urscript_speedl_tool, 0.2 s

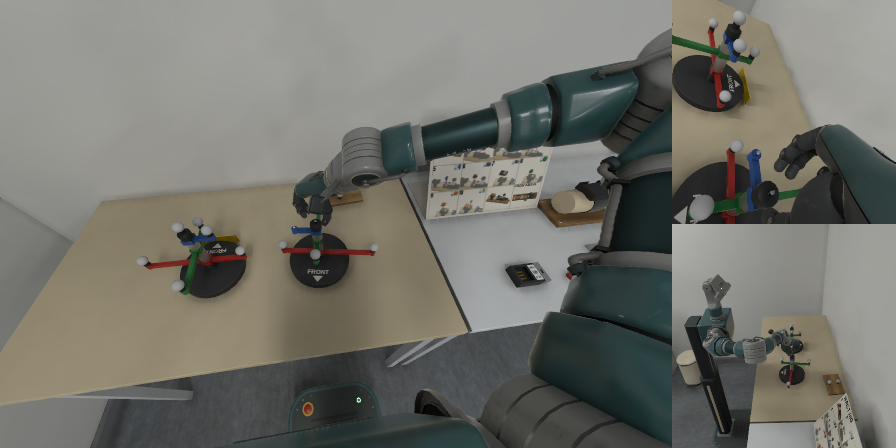R -50 415 347, 1 100 1, -83 0 56, 37, tips 15 21 124, 24 73 125, 7 73 125, -9 40 65, -21 39 59. Base. Head -8 52. Camera 631, 0 79 61, 100 0 0

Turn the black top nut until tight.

speedl(in_tool([-0.005, 0.007, 0.079, 0.00, 0.00, 0.00]), a=5)
rq_move(154)
set_thumb([0.000, 0.000, 0.000])
set_index([0.000, 0.000, 0.000])
set_middle([0.000, 0.000, 0.000])
set_ring([0.000, 0.000, 0.000])
set_little([0.000, 0.000, 0.000])
set_base([0.000, 0.000, 0.00])
set_head([0.00, 0.00])
